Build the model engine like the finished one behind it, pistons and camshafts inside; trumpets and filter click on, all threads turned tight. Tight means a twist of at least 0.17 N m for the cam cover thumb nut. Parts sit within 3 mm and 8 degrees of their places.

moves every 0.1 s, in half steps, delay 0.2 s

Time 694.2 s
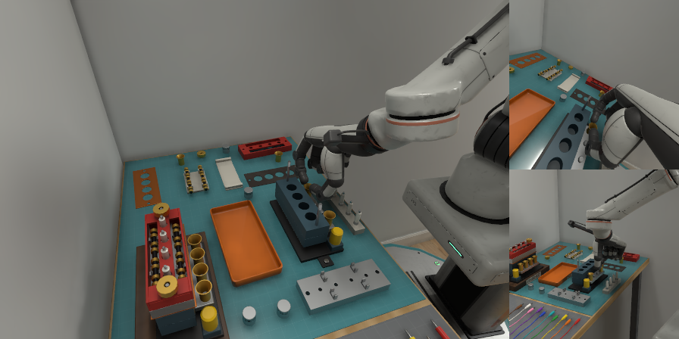C537 R531601373484599501471494596004t524547655i525582658m509564589r486561579l469559572e635488385

hold
hold
Rt498519490
R501500502t498513494i500487493
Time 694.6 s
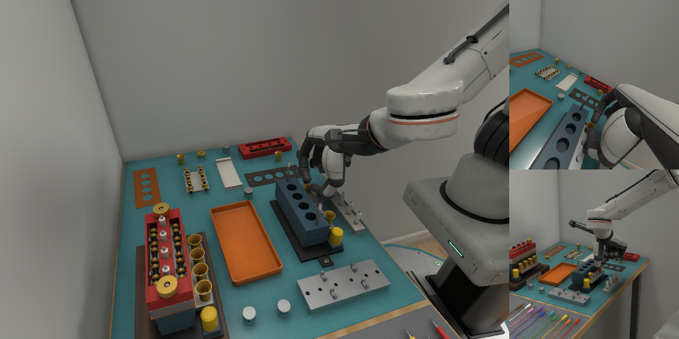C537 R532601374484599501472494596004t527548655i528582658m509564589r486561579l469559572e636488385

R497498500500496500500t500503499i500497499
R494498499502494499500t501499500i501501500
Rt501498500i501502500
R497498500t501497500i500503500
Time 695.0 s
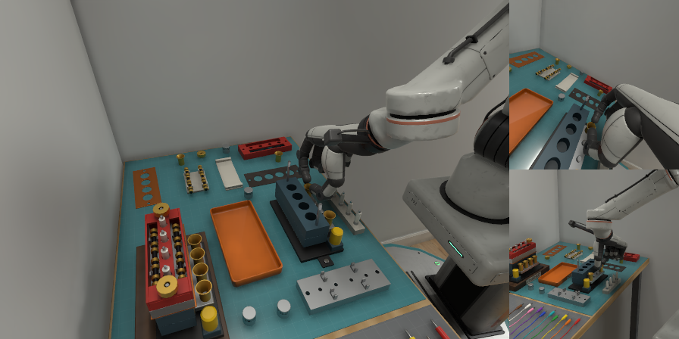C537 R532601374484599502470494595005t526547656i528582658m509564589r486561579l469559572e635488385

Rt500496500i499506500m500499503r501499502l500499502
Rt498492499i497509499m500498509r501496505l500498505
Rt498495500m500497511r500497509l501496506
Rt498498500i497504499m499499510r499500506l501498507
